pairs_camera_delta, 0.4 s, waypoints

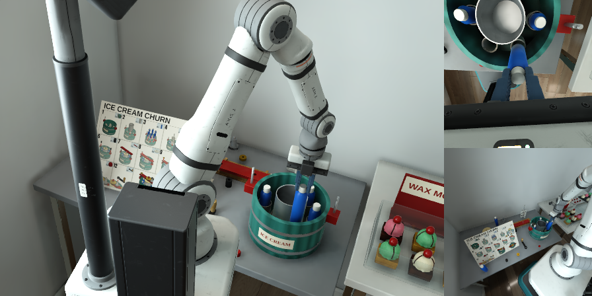R 231 111 1299, -6 80 59, 96 22 -19, 21. Base. Camera 1852, 6 -80 -59

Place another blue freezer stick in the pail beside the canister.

position x=-4 y=+47 z=+34 rotation rx=+0.1 ry=+0.1 rz=-0.1 grip=-5 | base forward=+0 left=+0 turn_left=+0.0
